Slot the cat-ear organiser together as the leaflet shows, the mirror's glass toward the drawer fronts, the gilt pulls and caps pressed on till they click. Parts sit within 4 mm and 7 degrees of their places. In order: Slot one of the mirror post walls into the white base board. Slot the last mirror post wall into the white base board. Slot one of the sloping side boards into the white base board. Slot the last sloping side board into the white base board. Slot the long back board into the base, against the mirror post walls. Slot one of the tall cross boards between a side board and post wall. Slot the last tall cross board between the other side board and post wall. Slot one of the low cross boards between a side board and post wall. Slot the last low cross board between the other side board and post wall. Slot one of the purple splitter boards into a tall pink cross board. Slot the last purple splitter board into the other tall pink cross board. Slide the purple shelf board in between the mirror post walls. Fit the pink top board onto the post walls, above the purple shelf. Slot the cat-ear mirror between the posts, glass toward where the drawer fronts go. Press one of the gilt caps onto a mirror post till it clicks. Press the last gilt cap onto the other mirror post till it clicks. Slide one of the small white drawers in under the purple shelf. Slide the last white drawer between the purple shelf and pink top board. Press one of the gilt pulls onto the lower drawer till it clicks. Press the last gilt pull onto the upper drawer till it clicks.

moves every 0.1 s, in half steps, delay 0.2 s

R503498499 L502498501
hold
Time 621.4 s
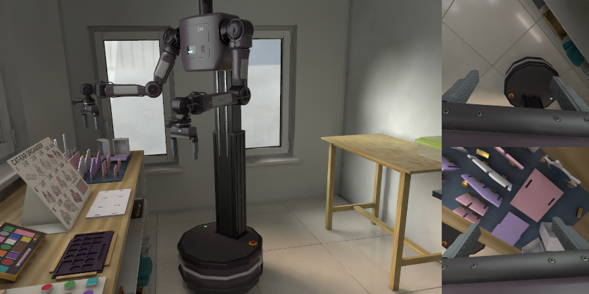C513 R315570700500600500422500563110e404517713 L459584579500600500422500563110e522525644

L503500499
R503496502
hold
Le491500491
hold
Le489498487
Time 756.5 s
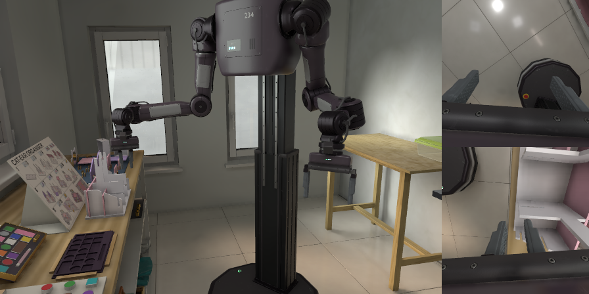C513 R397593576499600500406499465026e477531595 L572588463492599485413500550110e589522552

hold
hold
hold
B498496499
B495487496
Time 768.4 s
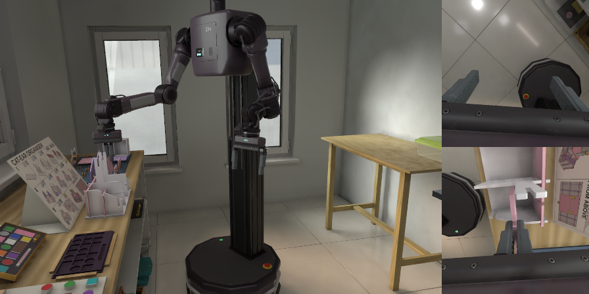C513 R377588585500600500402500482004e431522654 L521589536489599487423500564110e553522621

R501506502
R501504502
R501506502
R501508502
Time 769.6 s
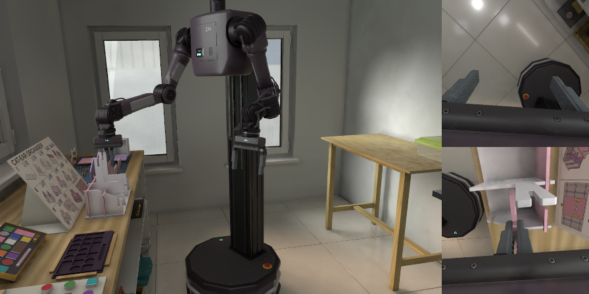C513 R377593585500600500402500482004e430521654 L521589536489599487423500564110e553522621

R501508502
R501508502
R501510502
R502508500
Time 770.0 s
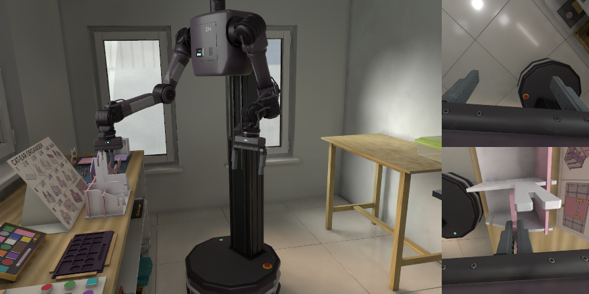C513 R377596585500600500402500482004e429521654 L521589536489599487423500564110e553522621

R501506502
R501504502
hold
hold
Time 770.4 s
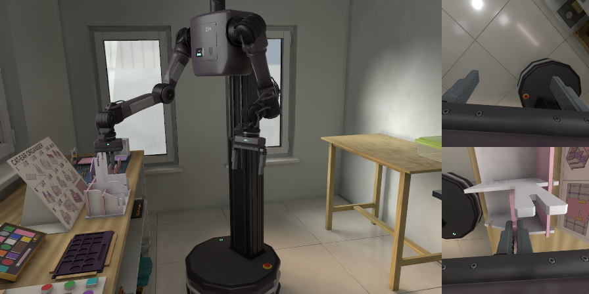C513 R377598585500600500402500482004e428521654 L521589536489599487423500564110e553522621

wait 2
R502500500
R502502500
R501502502
hold
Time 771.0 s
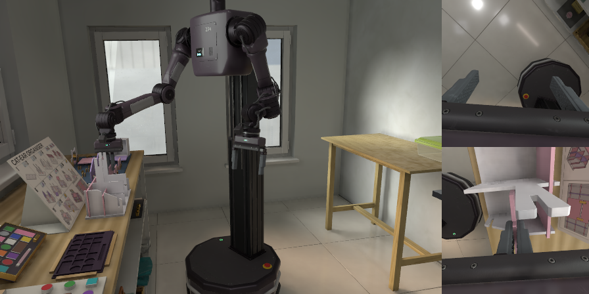C513 R377598585500600500402500482004e428520654 L521589536489599487423500564110e553522621

R501502502
R501504502
hold
R501504502
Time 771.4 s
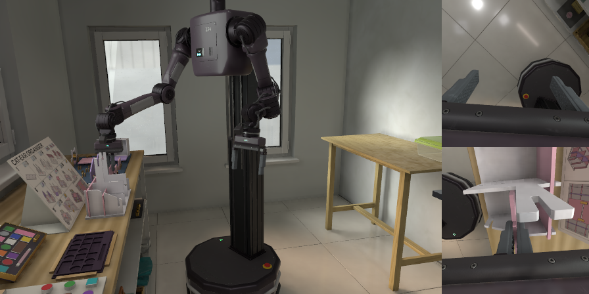C513 R378599585500600500402500482004e428520654 L521588536489599487423500564110e553522621

R501508502
R501510502
R500508502
R500508502
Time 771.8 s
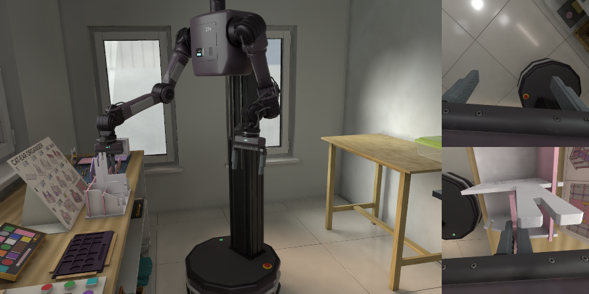C513 R378601585500600500402500482004e428520654 L521589536489599487423500564110e553522621

R501508502
R502508500
R500510502
R501510502
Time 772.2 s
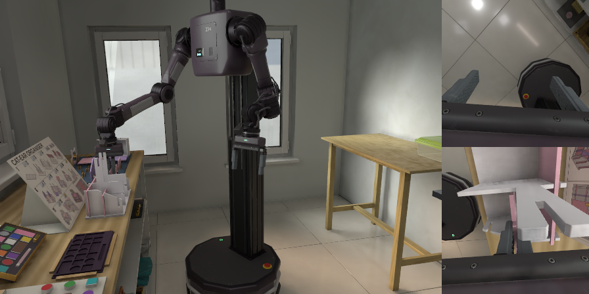C513 R378603585500600500402500482004e427520653 L521588536489599487423500564110e553522621

R501510502
R501510502
R501508502
R501508502
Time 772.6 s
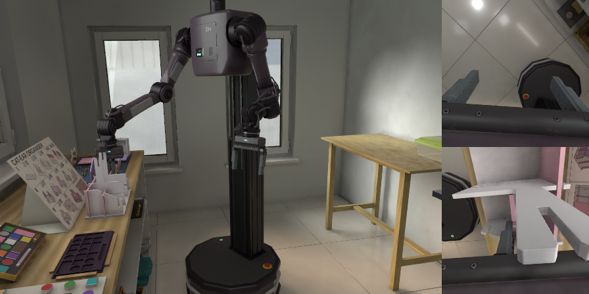C513 R377606585500600500402500482004e426519653 L521589536489599487423500564110e553522621

R501510502
R500508502
R500508502
R501510502
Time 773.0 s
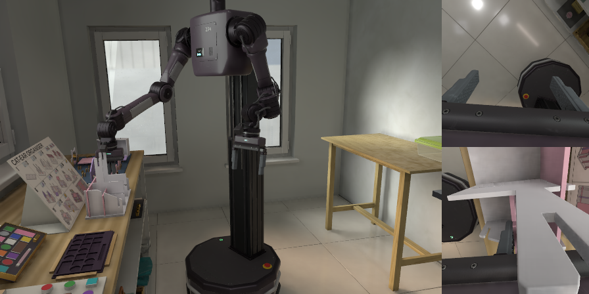C513 R377608585500600500402500482004e426518652 L521589536489599487423500564110e553522621

R501510502
R501508502
R501504502
R501502502
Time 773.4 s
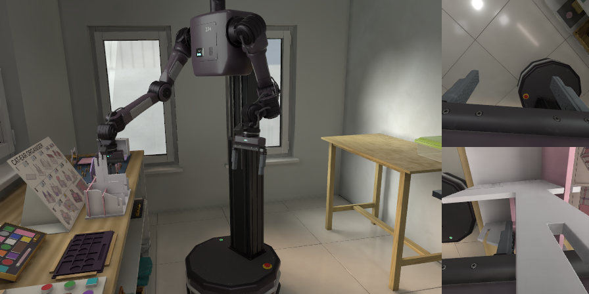C513 R377610585500600500402500482004e425517651 L521589536489599487423500564110e553522621

R501502502
hold
R501500502
hold
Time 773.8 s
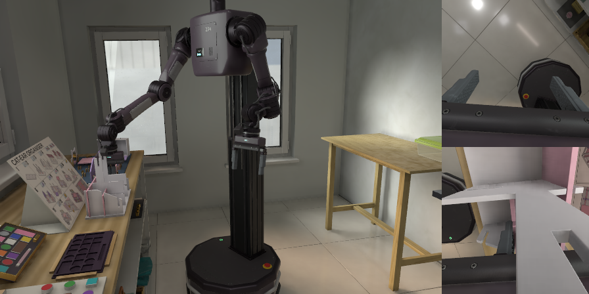C513 R377611585500600500402500482004e425517650 L521588536489599487423500564110e553522621

hold
R501500502500500500522
hold
hold
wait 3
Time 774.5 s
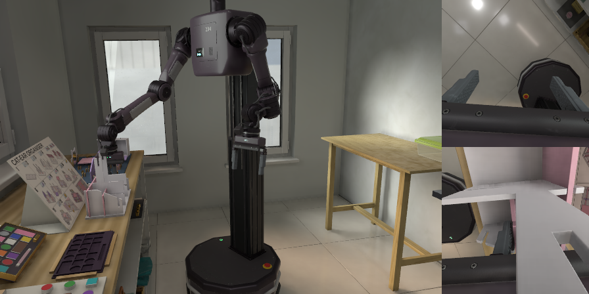C513 R377612585500600500402500482025e425517650 L521589536489599487423500564110e553522620

R502492500
R501476502
R501454502
R501430502
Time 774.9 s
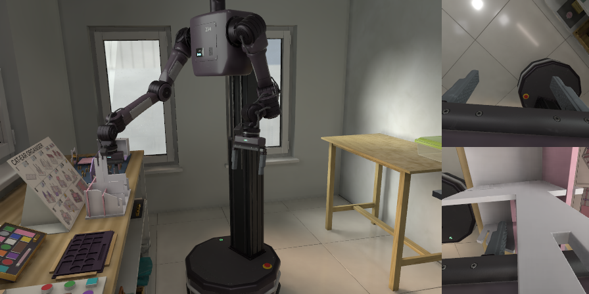C513 R378609585500600500402500482026e425518651 L521589536489599487423500564110e553522621

R500422510
R490446543
R481480572
R477506589
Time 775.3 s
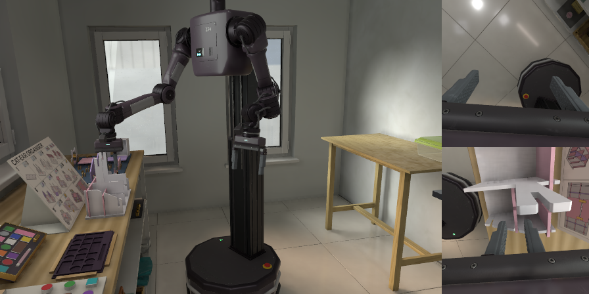C513 R377595588499600500402499482026e430522657 L522589536489599487423500564110e553522621

R475516595
R475520597
R475520597
R475520597
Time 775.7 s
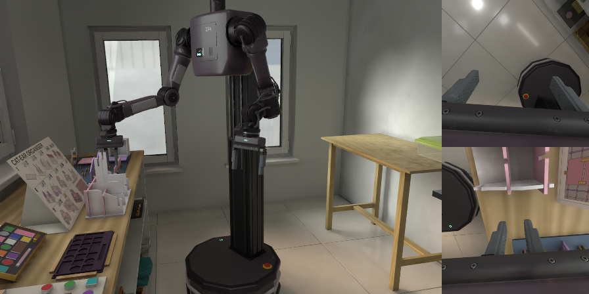C513 R371598608500600500402500482026e432526668 L521588536489599487423500564110e553522620

R475520595
R478518593
R478518593
R477518589
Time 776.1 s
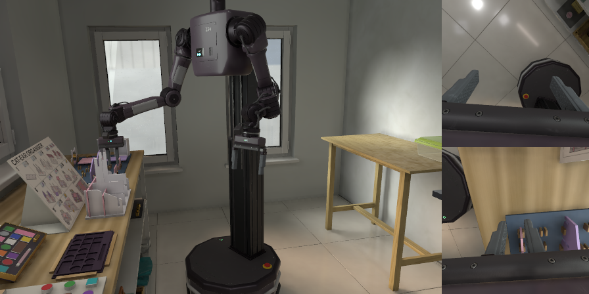C513 R366603629500600500402500482026e433527678 L521588536489599487423500564110e553522620

R479516581
R486510560
R492508541
R496504524
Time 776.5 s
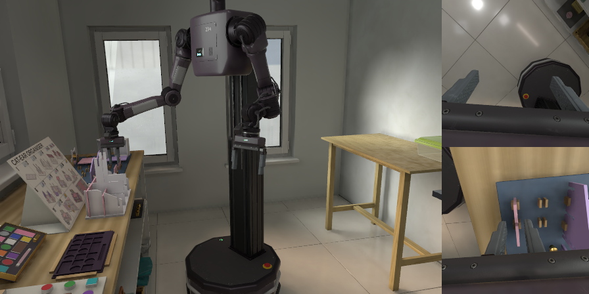C513 R361606646500600500402500482026e432526685 L521588536489599487423500564110e553522620

R496500516
hold
hold
hold
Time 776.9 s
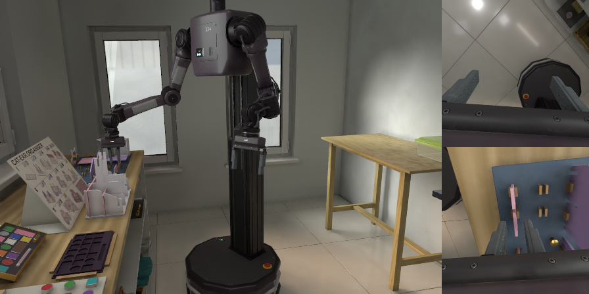C513 R360607650500600500402500482026e432526687 L521588536489599487423500564110e553522620

hold
hold
R504498499
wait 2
R502502499
R502514500
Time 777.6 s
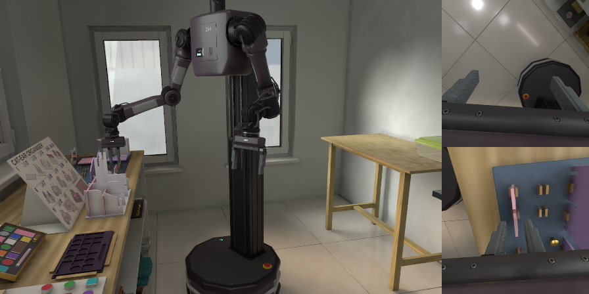C513 R360607649500600500402500482026e432526687 L521588536489599487423500564110e553522620

R502524500500502502500
R501530502
R501530502500500500500
R500528500
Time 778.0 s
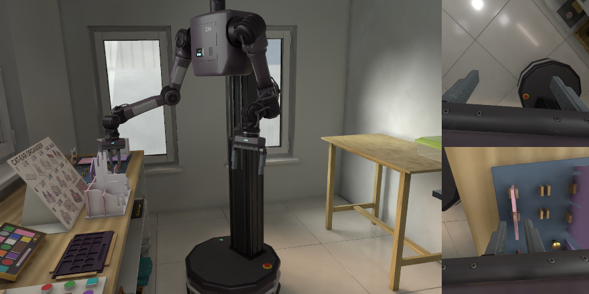C513 R360611649499600500401499483026e431525688 L521588536489599487423500564110e553522620

R500526500
R502516500
hold
hold
